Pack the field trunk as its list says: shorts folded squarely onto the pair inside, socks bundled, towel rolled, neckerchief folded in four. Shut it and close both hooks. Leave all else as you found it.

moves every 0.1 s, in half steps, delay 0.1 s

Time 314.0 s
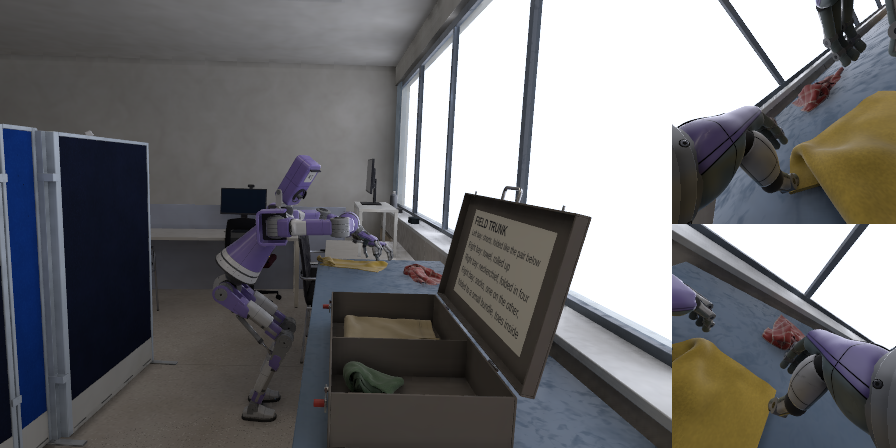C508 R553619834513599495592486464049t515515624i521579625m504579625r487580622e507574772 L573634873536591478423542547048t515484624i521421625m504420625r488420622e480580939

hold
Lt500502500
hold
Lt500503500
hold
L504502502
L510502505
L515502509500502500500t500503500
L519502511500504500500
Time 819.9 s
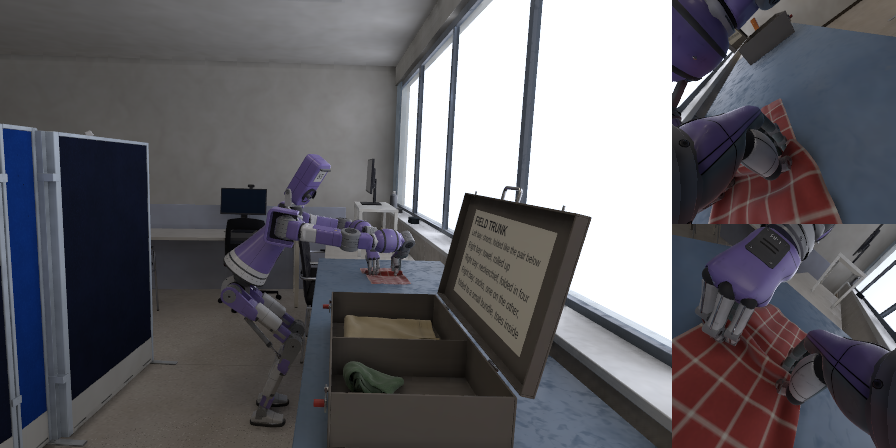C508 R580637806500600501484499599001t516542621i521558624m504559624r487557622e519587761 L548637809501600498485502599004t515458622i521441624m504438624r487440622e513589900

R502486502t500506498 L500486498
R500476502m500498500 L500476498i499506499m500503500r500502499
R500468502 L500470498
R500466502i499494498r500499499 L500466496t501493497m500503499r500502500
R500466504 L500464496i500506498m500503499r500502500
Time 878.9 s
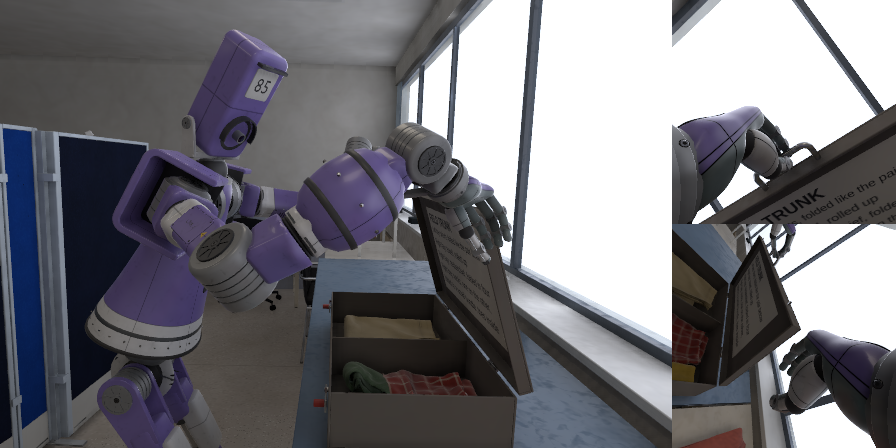C508 R562535424550586502547471584040t515520624i521575625m504574625r487575622e468539396 L566516533565576501424565499000t515461623i521447624m505447625r487444621e494537592

L525490488 B486505500
L527490488e509490485 B485505500
L527490486t505475489m500504498r501503499e509488485 B485505500
L527490486e509490483 B485505499
L529490486e509492481 B484505499
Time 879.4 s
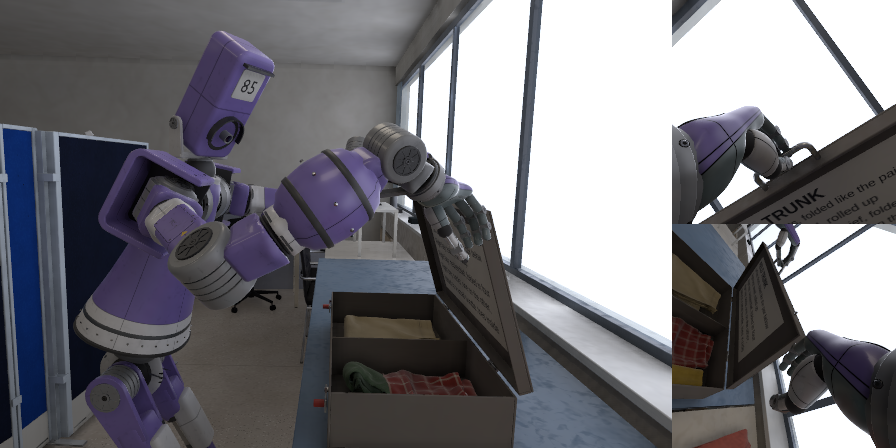C508 R554535426550586502547471584040t515520624i521575625m504574625r487575622e460539398 L566516533565576501424565499000t515461623i521447624m504447625r488444621e488536590

L531490486e510492479 B483506500
L527490484e510490479 B484506500
L529490484e510490479 B484505500
L529490486e510490477 B484505500
L529490484e510490477 B483506500
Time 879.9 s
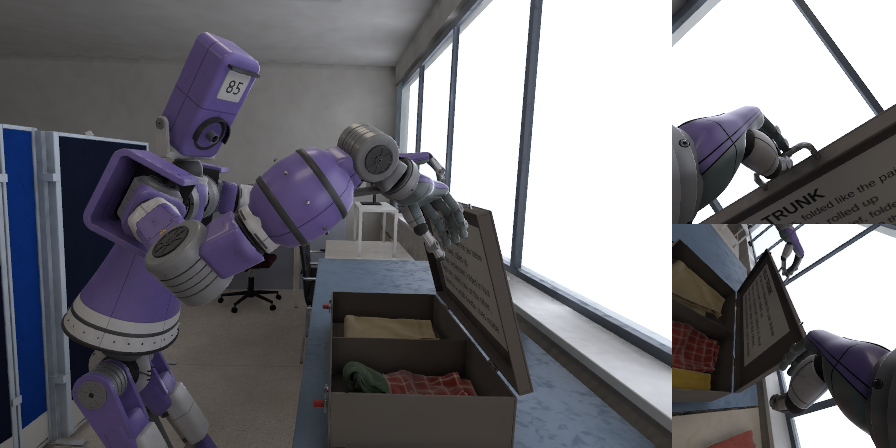C508 R545535429550586501547471584040t515520624i521575625m504574625r487575622e451539400 L566516533565576501424565499000t515460623i521447624m504447625r488444621e482534588

L531490484e508488475 B483506499
L529490486e508488475 B483505499
L529490484500498498500e508486475 B484505500
L529490484e508488475 B484505500
L527490484e506486474 B484505500
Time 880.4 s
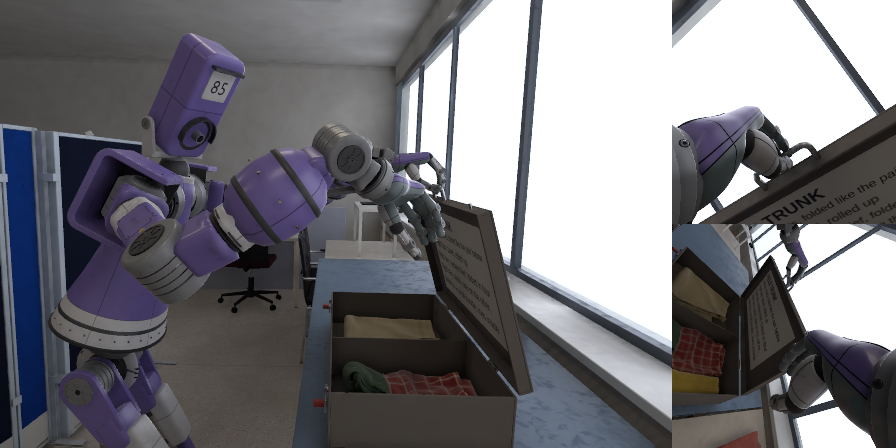C508 R536535431550586501547471583040t515520624i521575625m504574625r487575622e442539403 L566516533565576501424565498000t515460623i521447624m504447625r488444621e475532584

L527490484e506486474 B484505500
L525490484e506486474 B485505500
L525490486e504486474 B486505499
L525490486e504486474 B486505499
L523490486e504486474 B487505500
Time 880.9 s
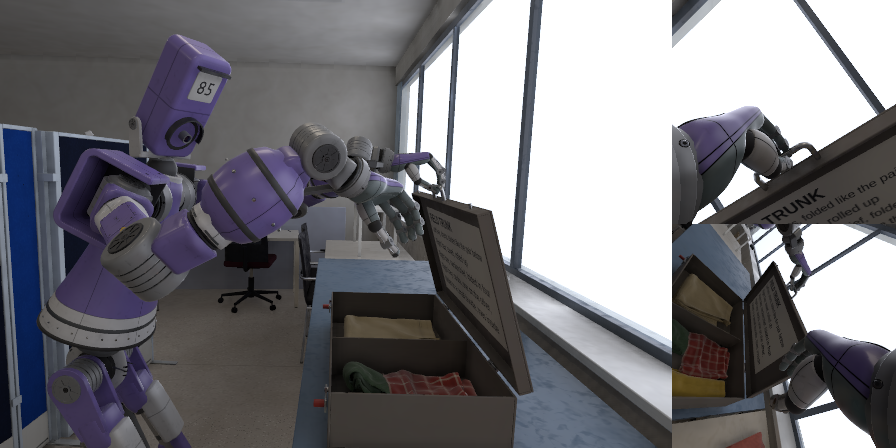C508 R528535433550586501547471583040t515520624i521575625m504574625r487575622e434539405 L567515533565576501424565498000t515460623i521447624m504447625r488443621e468529580

L519490485e502486474 B488504500
L521490485e502484474 B488504500
L519490487e502484476 B488504500
L515490487e502486476 B489504500
L513490489e502486476 B491503500
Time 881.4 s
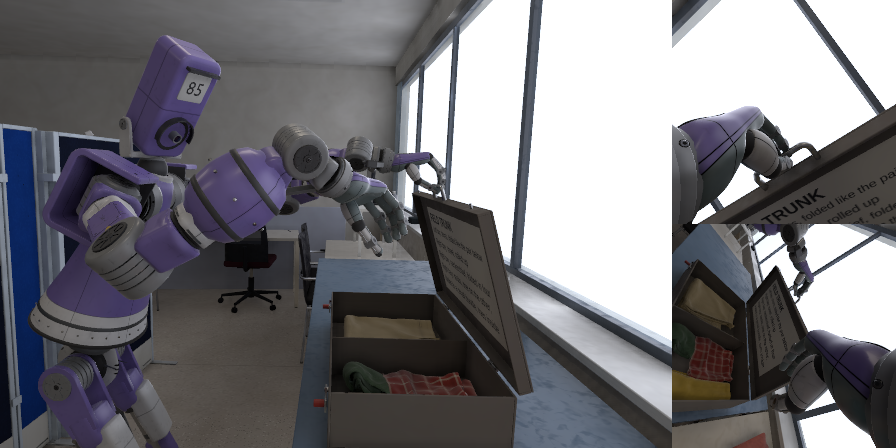C508 R521535436550586501547471583040t515520624i521575625m504574625r487575622e427540408 L566516533565576501424565498000t515460623i521447624m504447625r488443621e463526576

L513490489e500486478 B492503500
L513490489e499486480 B492502500
L509490491e499486482 B493502500
L507490490e499488484 B494502500
L505490492e499488486 B496502499
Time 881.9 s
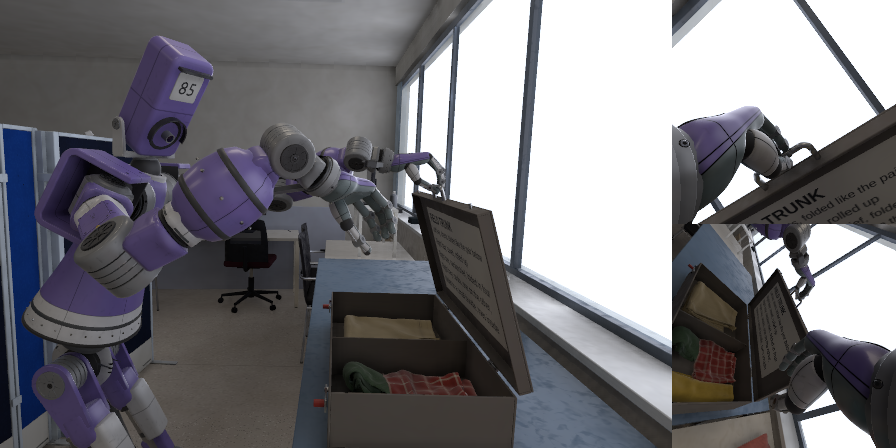C508 R517535437550586501547471583040t515520624i521575625m504574625r487575622e423539409 L566516533565576501424565498000t515460623i521447624m504447625r488443621e458523572

L503490492e499492488 B497501499
L501490492e499492490 B498501500
L499490492e500494494 B498500500
Le500494496
hold
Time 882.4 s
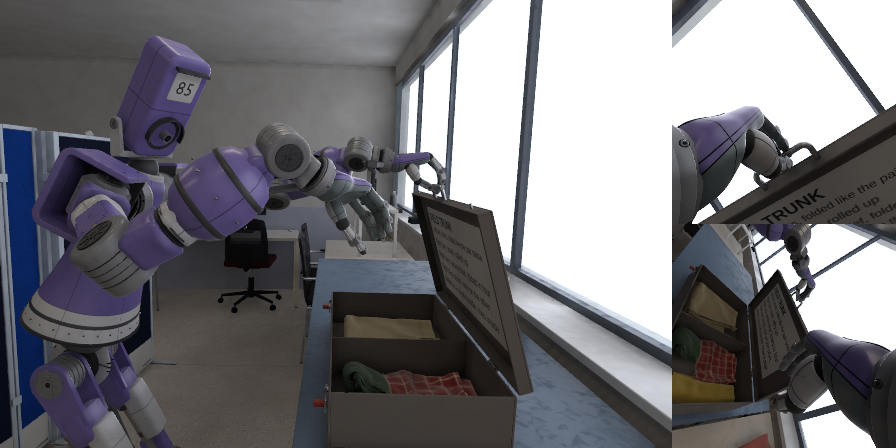C508 R515535437550586501547471583040t515520624i521575625m504574625r487575622e421539410 L567516533565576501424565498000t515460623i521447624m504447625r488443621e457522570

hold
hold
L495490492
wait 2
R494504500 L488494499500500498500
R488510499498498500500 L478496498500500496500
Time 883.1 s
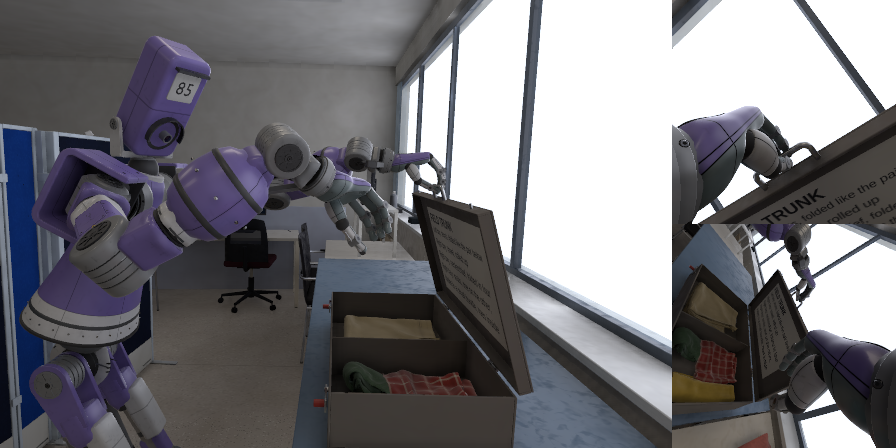C508 R515535437550586501547471583040t515520624i521575625m504574625r487575622e421539409 L566516533565576501424565498000t515460623i521447624m504447625r488443621e457522570

R482516501498496498500 L468500500500500496500
R478520504498496498500 L458504497500500494500
R474522504496496498500 L452508497500500494500
R472526504496494498500 L446510496501500492500
R472528504496494498500 L444512498501500492500
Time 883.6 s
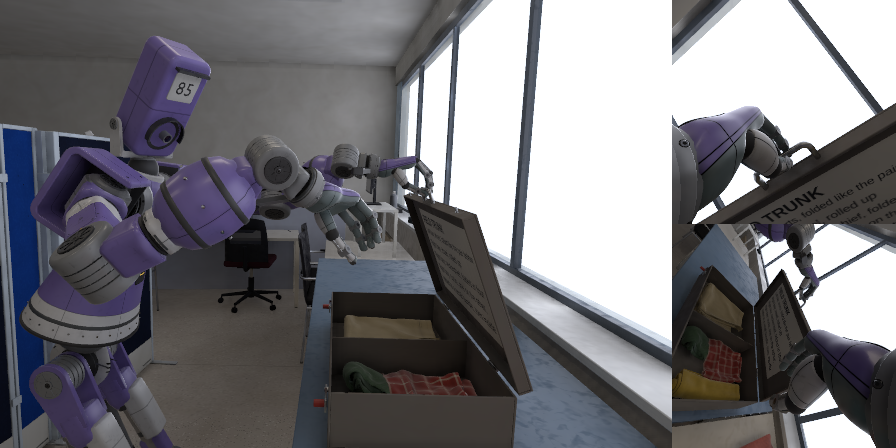C508 R511541438552586500544473586040t515520624i521575625m504574625r487575622e416541407 L558518533569572501428569499000t515460623i521447624m504447625r488443621e456530579

R472528504496494498500 L444516498500500494500
R470528504496494498500 L444518496500500494500
R470530504496494500500 L444520496501500492500e488532533
R472528504496494500500 L446520496501500492500
R472528504496494498500 L448522496500500494500
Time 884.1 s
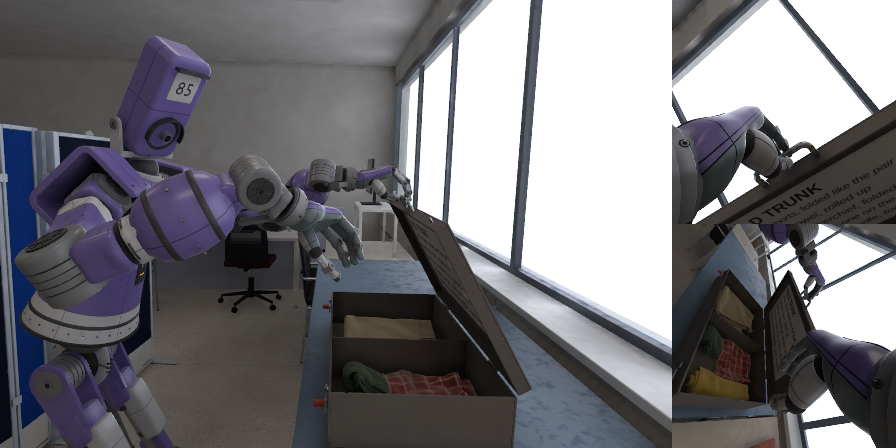C508 R504548439553585500539476589040t515520624i521575625m504574625r487575622e406542403 L545524533575567501433575499000t515460623i521447624m504447625r488443621e453541589

R472528502496494498500 L448524496500500494500
R472530502496494498500 L448524496501500492500
R474528504496494498500 L450526496501500492500
R473528506496494498500 L450526494500500494500t506476488m500503498r500503499
R473528506496494498500 L450528494498500494500e483528519
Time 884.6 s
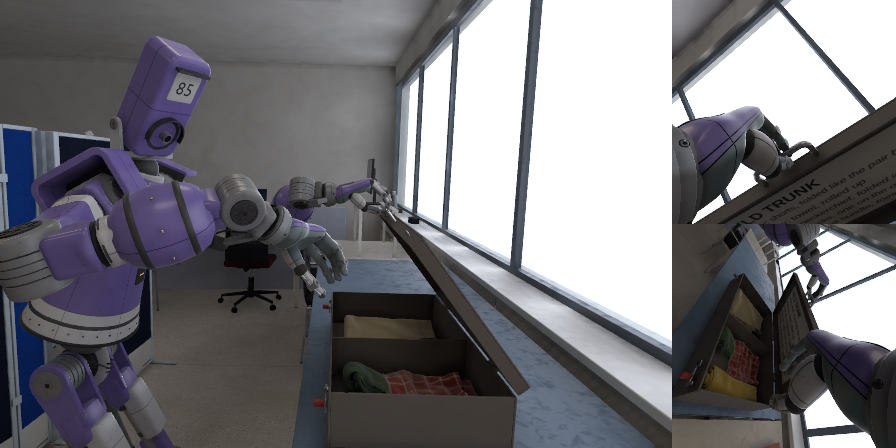C508 R497556440555584500534478592040t515520624i521575625m504574625r487575622e397539400 L533532533579561502439579499000t515459623i521447624m504447625r488444621e449550595

R473530506496494498500 L452530495501500492500e481528519
R473532506496494498500 L452530495501500492500e481530517
R473532508496494498500 L452532495501500492500e479532513
R475532510496494500500 L452532495501500492500e479532513
R477530510496494498500 L454532495501500492500e479530511
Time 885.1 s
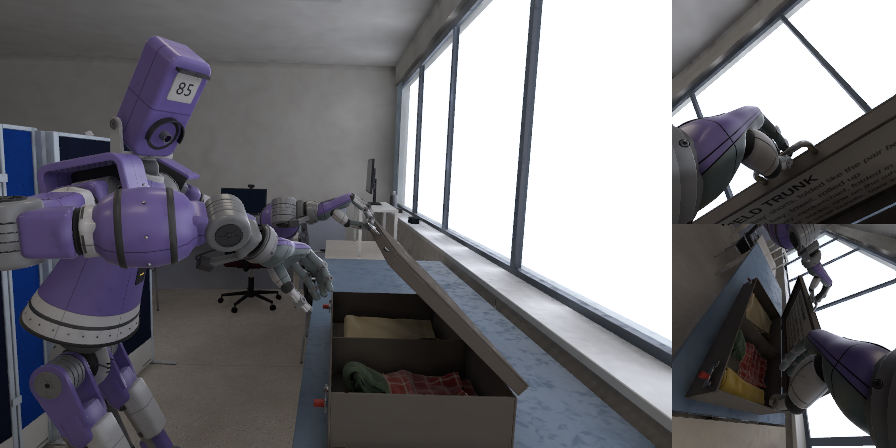C508 R491565443556583500528481594040t515520624i521575625m504574625r487575622e390530397 L522541533583556502444583499000t516459623i521447624m504447624r488444621e444559600

R479532511496492498500 L456534493501500492500e477530508
R479530511494492498500 L456534493501500492500e477530508
R481530515496492498500 L458538493501500492500t504478489m500503499e477530508
R481532515496492498500 L458540493501500492500e475532506
R483530515494492496500 L460538493500500494500r500504499e475530506
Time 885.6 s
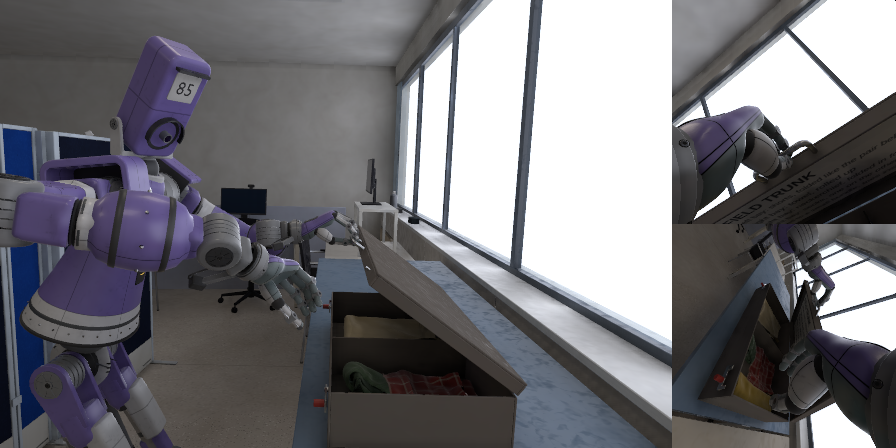C508 R487573446558582500522485596040t515520624i521575625m504574625r487575622e388522397 L513552533587549502451587499000t515458623i521447624m504447624r488444621e437567603

R485532517494494498500 L460540493500500494500e473528506
R485532519494494498500 L460542493501502492500m500502499e473528506
R487532519496492498500 L462544493499502492500e474528504
R487532519496492498500 L462544493499500492500r501504499e474528502
R489532519494492498500 L464546493501500492500e476524500
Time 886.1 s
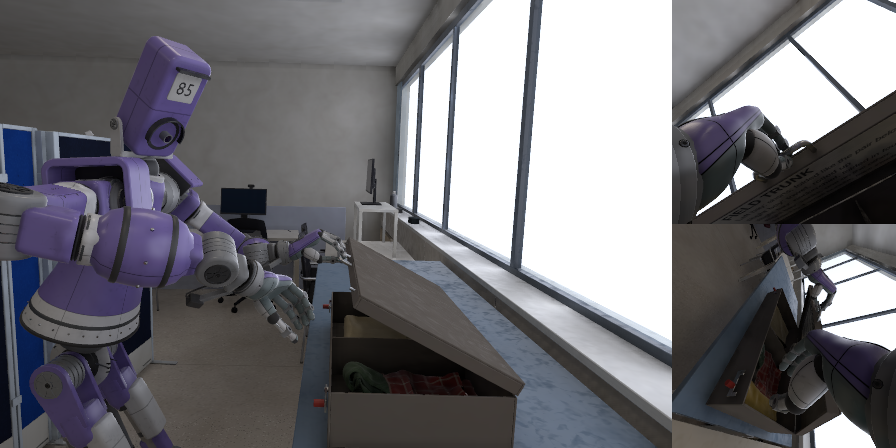C508 R484582451560580500515489598040t515520624i521575625m504574625r487575622e388526397 L505564533590543501457590499000t515459623i521447624m504448625r487444622e430574605

R489530517494492496500 L466544494501500492500e476522498
R489530519496494496500 L466548494501500492500r500505498e476524498
R488530521496494498500 L468548494501500492500e476522496
R490530521494492498500 L470548494501500492500e478522494
R491530519494492498500 L472550494501500492500e478522492
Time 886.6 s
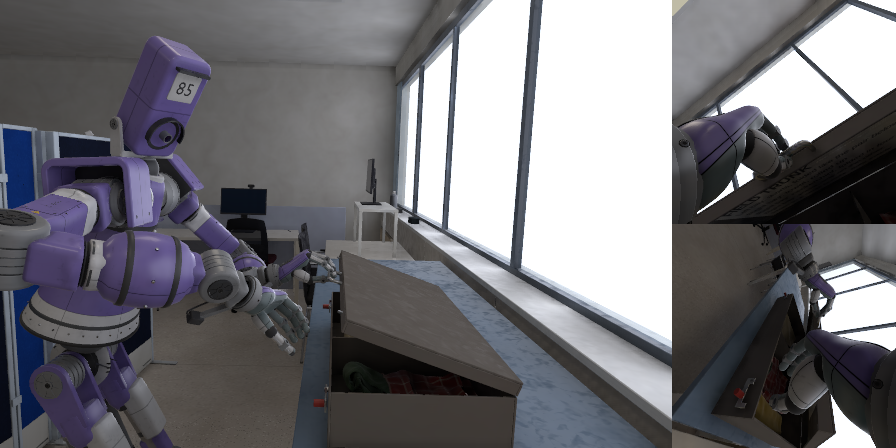C508 R482590457562579500508493599040t515520624i521575625m504574625r487575622e389535398 L499577533593536502464593499000t515458623i521447624m504448624r487445622e424580605

R489532519494492498500 L473552492500500494500e481522491
R488530521494494496500 L474552494500500494500e481520489
R488530521496494498500e506522506 L474552494501500492500e483518489
R491526517496494498500 L478546492500500494500
R493522514496494498500 L480540493500500496500t505479490r501505498
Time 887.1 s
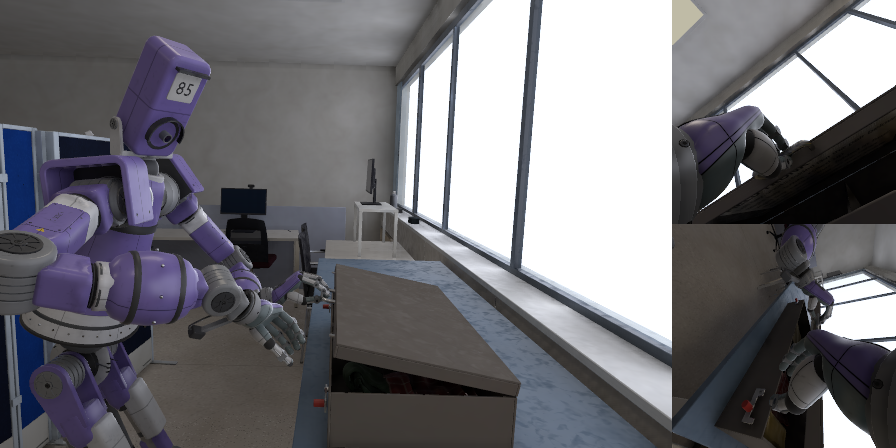C508 R480599462563577501501498600040t515520624i521575625m504574625r487575622e390544399 L495590533596529502471596499000t515458622i521447624m504448624r487445622e419584603

R493516510 L482528495500500496500
R494512506498498500500 L484518495t506478490i499512495m500503499
L486510493
hold
Lm500501500
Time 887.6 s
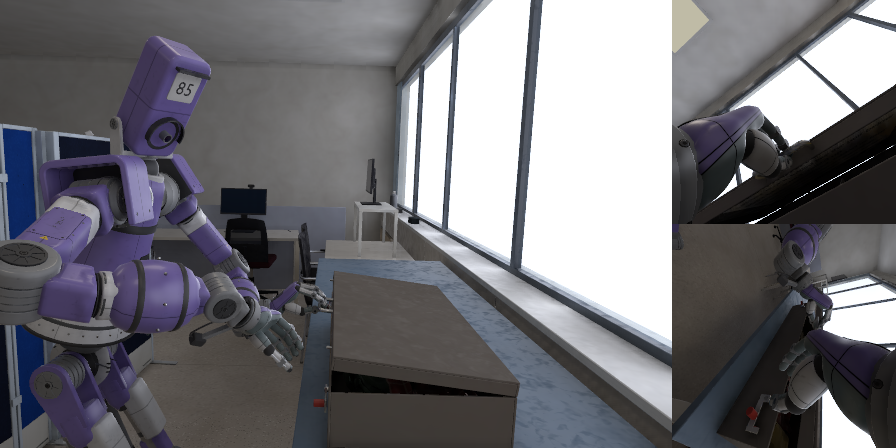C508 R479602464564577501499500600040t515520624i521575625m504574625r487575622e391547400 L494596533596527502473596499000t515458623i521448624m504449624r487446622e418587601

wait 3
R496498498
hold
Lr501505498
R496498500
hold
hold
L486502493502502500500
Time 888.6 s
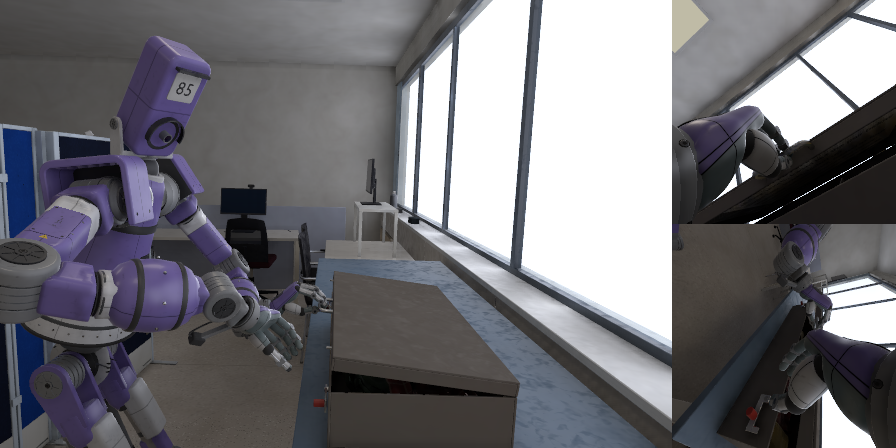C508 R479602464564577501499500600040t515520624i521575625m504574625r487575622e390547400 L494596533596527502473596499000t515458623i521448624m504449625r487446622e418587601

L485506491
L485508491
L483510489
L483512489
L483512489502502498500
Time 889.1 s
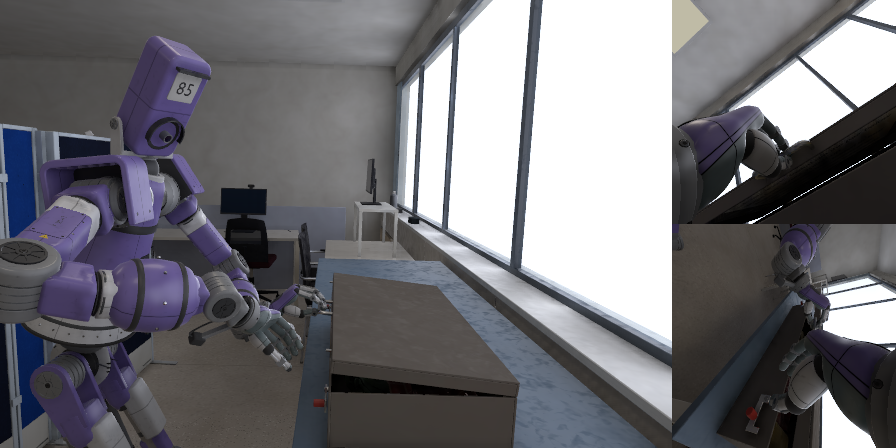C508 R479602464564577501499500600040t515520624i521575625m504574625r487575622e390547400 L494598533596527502473596500000t515458623i521448624m504448625r487446622e417587601

L496492498500500500500
hold
Lt505477490i499512495m501506497
hold
hold
Lt505477489
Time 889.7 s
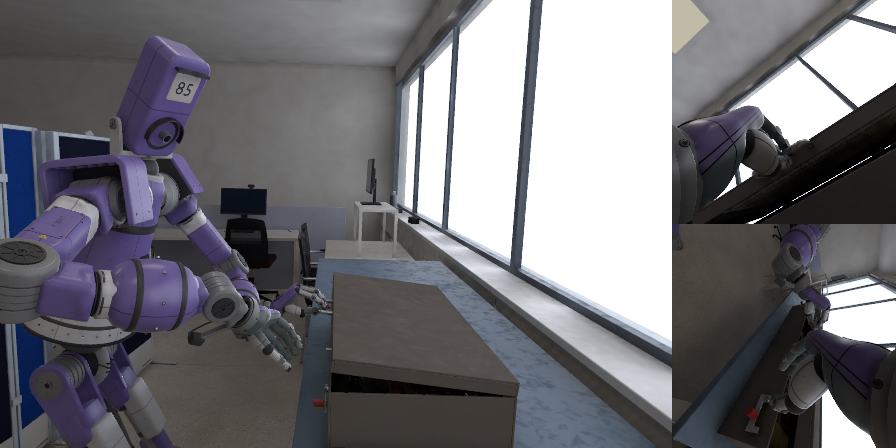C508 R478602464564577501499500600040t515520624i521575625m504574625r487575622e390547400 L494597533596527501473596499000t515458623i523448624m504450624r488447622e417587601

L492502495
L488508493
L485512491
L485514491
L485512491500500498500
L485512491
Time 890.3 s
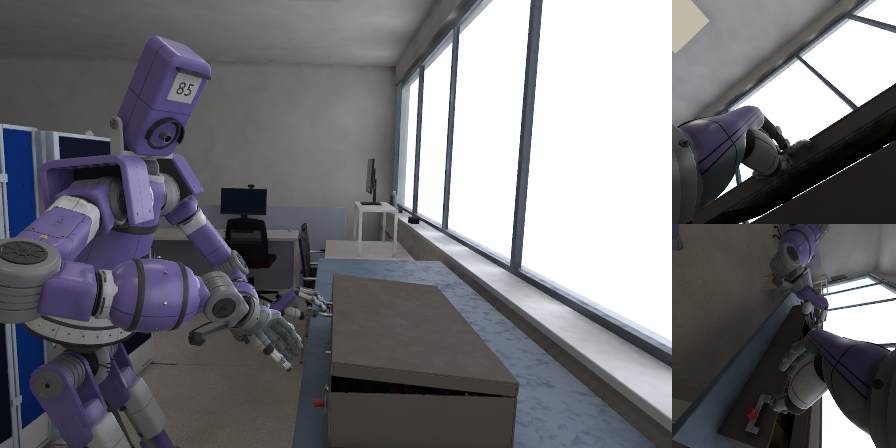C508 R479602464564577501499500600040t515520624i521575625m504574625r487575622e390547400 L494599533596527502473596499000t515458623i523448624m504450624r488447622e417588600

L485512491502500498500
L485514491
L485514491500502498500
L485514491m500506496r501505498
L485514491
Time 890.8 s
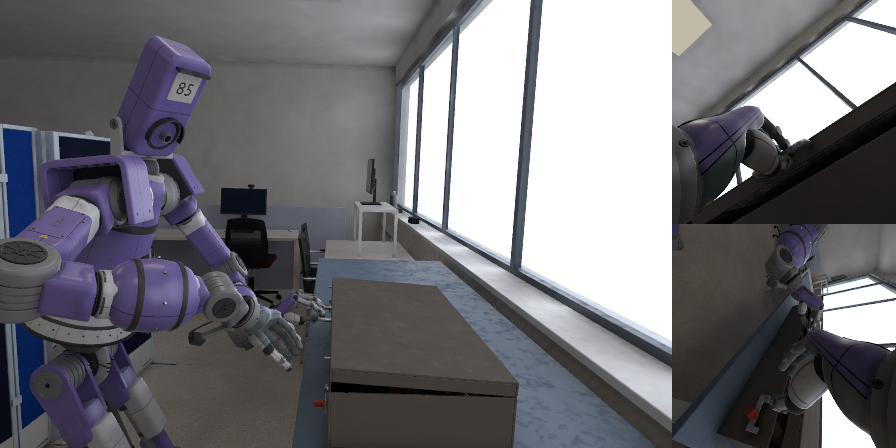C508 R479602464564577501499500600040t515520624i521575625m504574625r487575622e390547400 L494602533597524502476597500000t515458623i523448624m504450624r488446622e416589599

L485512491502500500500
L485512491502500498500
L487512491
L487512491500500500500
L485510491
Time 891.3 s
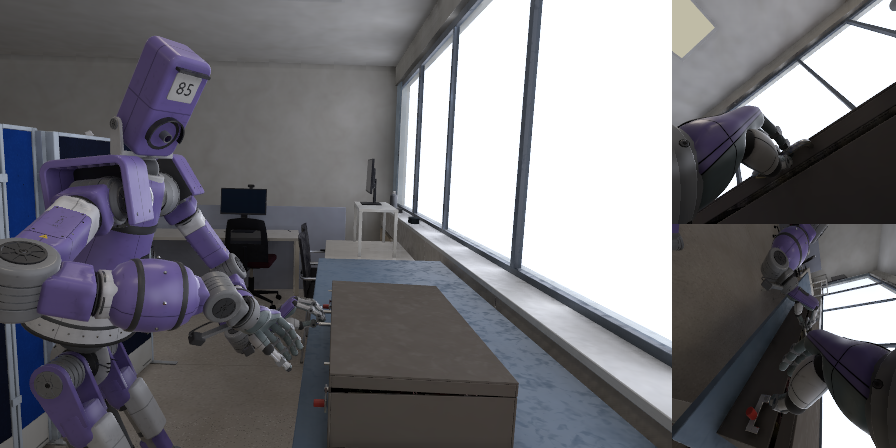C508 R479602464564577501499500600040t515520624i521575625m504574625r487575622e390547400 L493605533597523501477597500000t515458623i523448624m504451624r488447622e416590597

L487508491500500500500
L487508491
L486508493
L487506491t506477490i497513494
L487506491
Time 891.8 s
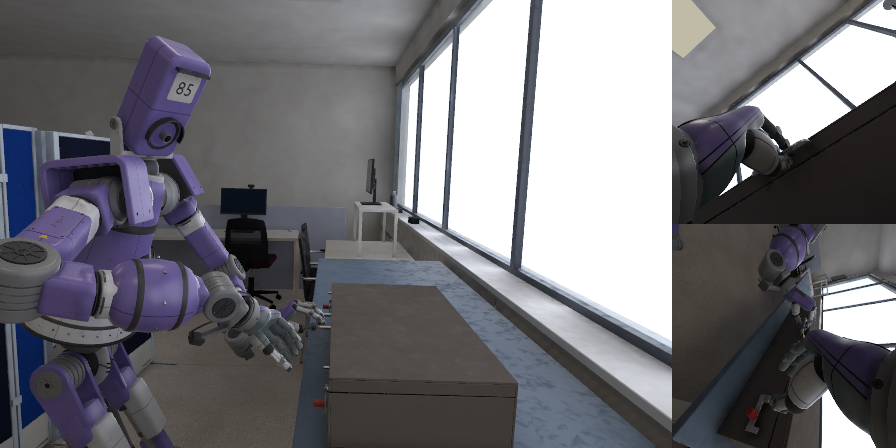C508 R479602464564577501499500600040t515520624i521575625m504574625r487575622e390547400 L493607533597522502478597500000t515458623i523448624m504450624r488447622e415590596

hold
L486506493
hold
L486508493i500515493m501507496
hold
hold
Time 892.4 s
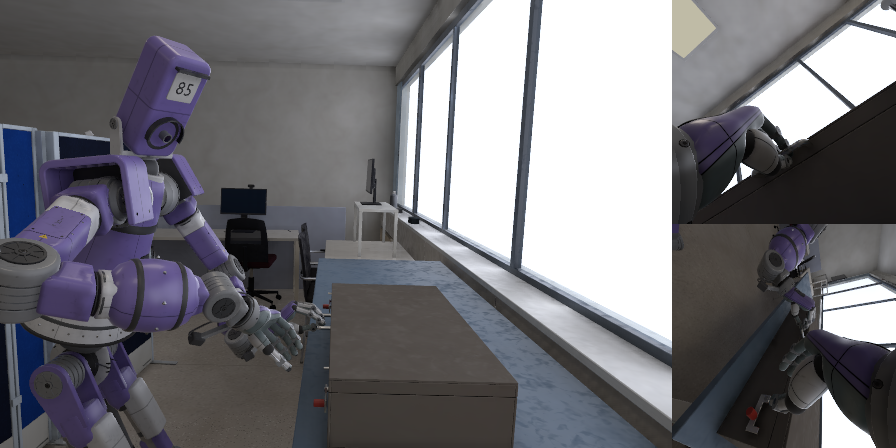C508 R479602464564577501499500600040t515520624i521575625m504574625r487575622e390547400 L493608533598522502478598500000t515457623i524448624m504450624r488446622e415591596

Li494512494r500506497
hold
hold
Lt507479490i497515493
hold
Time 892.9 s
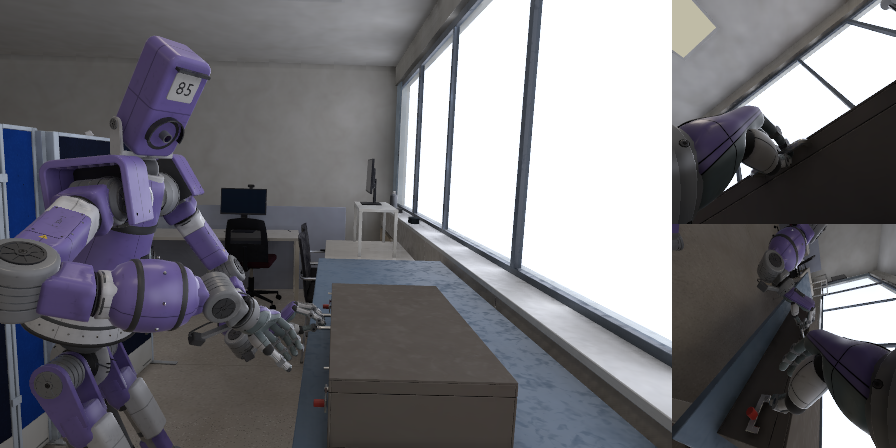C508 R479602464564577501499500600040t515520624i521575625m504574625r487575622e390547400 L493608532597522502478597499000t515456623i522447624m504450624r487446622e415591595

hold
L481512491t503486495i494510496m500504498r501504498
L477514488t500497499i496502499m500501500r500501500
L477514490t499501500i499500500m500499500r500499500
Lt500502500i501500499m500500499r500500499
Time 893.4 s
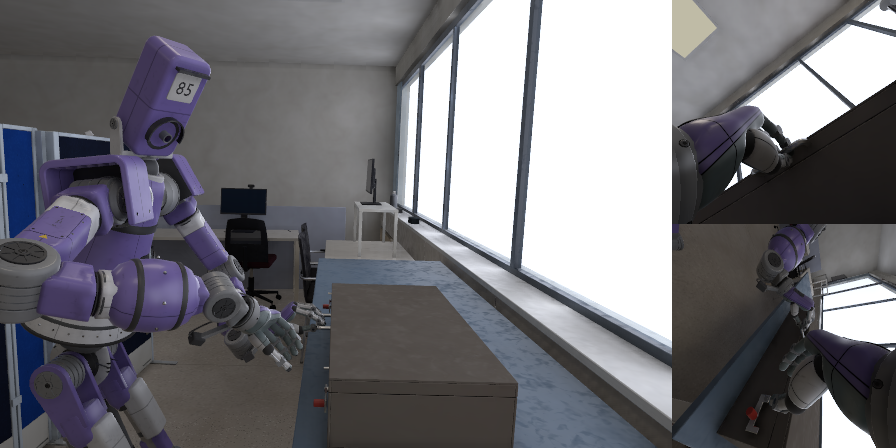C508 R479602464564577501499500600040t515520624i521575625m504574625r487575622e390547400 L493608532598522502478598499000t516456623i524445625m503448625r487444623e415591595

Lt500503500i500501499m500500498r501500499
Lt500503500i499502498m501501498r501500499
Lt500508501i499497499m501495498r501497498
Lt500514501i498491499m501491498r501493498
Lt499514501i496488499m501488498r501492498
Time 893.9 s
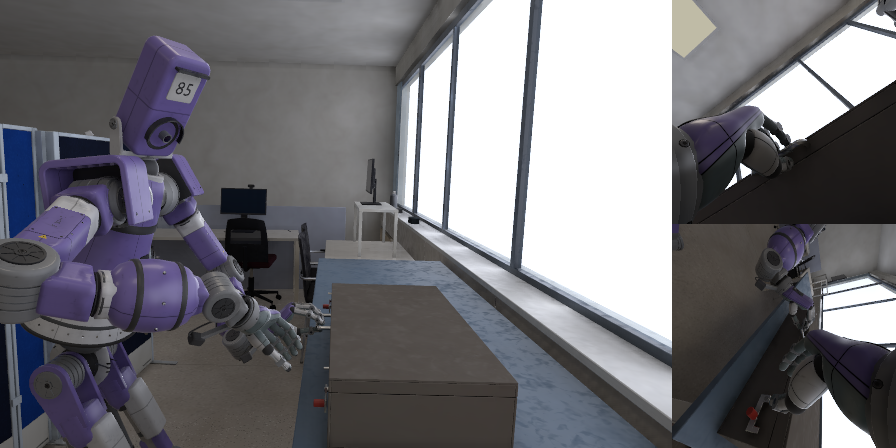C508 R478602464564577501499500600040t515520624i521575625m504574625r487575622e390547400 L492609532597522501478597499008t516462623i526438625m504440626r487437623e415591595

Lt499511501i494489499m501488498r501492498
Li496495500m501491499r501493498
Li498502500m500498500r500498500
Li500504501m499503501r500502501
hold
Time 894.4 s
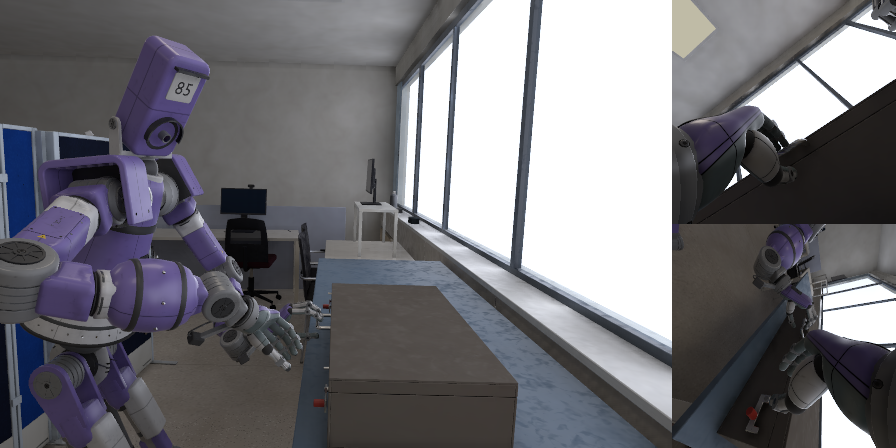C508 R478602464564577501499500600040t515520624i521575625m504574625r487575622e390547400 L490610531597523501477597500033t515475625i520429625m505426624r488427621e414592595

L500502500m500503501
hold
hold
L490500499t500503500i500498500m500498500r499498500
L476496500
L460492501i501498500e489500515
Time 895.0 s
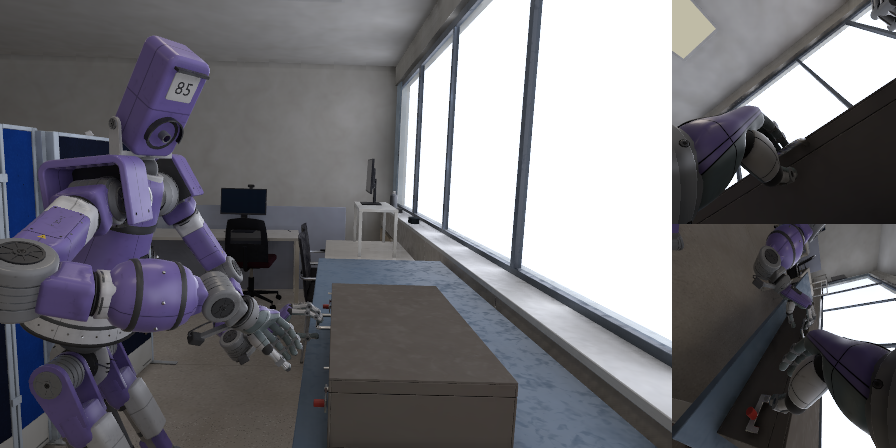C508 R478602464564577501499500600040t515520624i521575625m504574625r487575622e390547400 L490610531597523502477597500032t515476625i521429626m504429625r488429622e414592595

L452488503m500499500r500498500
L449488512t501502500i500498500m500498500r500497500
L450490526502500500500
L465492538512504503500
L483494547522508506500
